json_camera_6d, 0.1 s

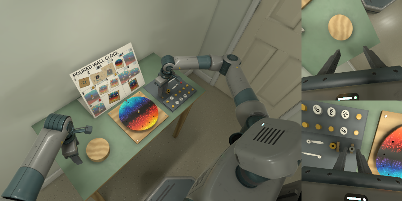R 72 -51 1209, -8 58 81, -71 54 -46, 31. L -326 231 820, -8 58 81, 36 78 -52, 80. Base. Camera 980, 8 -58 -81
{"right": {"position": [0.072, -0.051, 1.209], "rotation": [0.703, 0.610, -0.365, -0.706, 0.540, -0.458], "gripper": 0.031}, "left": {"position": [-0.326, 0.231, 0.820], "rotation": [0.931, -0.247, 0.268, 0.356, 0.777, -0.520], "gripper": 0.080}, "base": [0.000, 0.000, 0.000]}

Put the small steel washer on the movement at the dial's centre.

{"right": {"position": [0.071, -0.046, 1.214], "rotation": [0.703, 0.610, -0.365, -0.706, 0.540, -0.458], "gripper": 0.031}, "left": {"position": [-0.326, 0.231, 0.820], "rotation": [0.931, -0.246, 0.269, 0.356, 0.776, -0.521], "gripper": 0.080}, "base": [0.000, 0.000, 0.000]}
